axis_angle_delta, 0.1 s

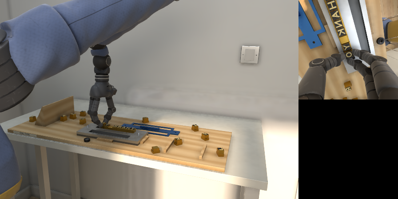R 655 -59 57, -10 -3 -99, -95 29 9, 9, tips 0 -18 176, 15 20 178, -15 7 177. Base. Camera -232 -723 447, 87 42 -26, 44 -90 1

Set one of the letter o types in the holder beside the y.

position: -0.1 -0.2 -0.2; rotation: 0.21 -0.98 0.00 2.0; gripper: 0.0; thumb: 0.0 0.3 -0.1; index: 0.0 -0.5 -0.2; middle: 0.0 0.0 0.0
base: 0.0 0.0 0.0
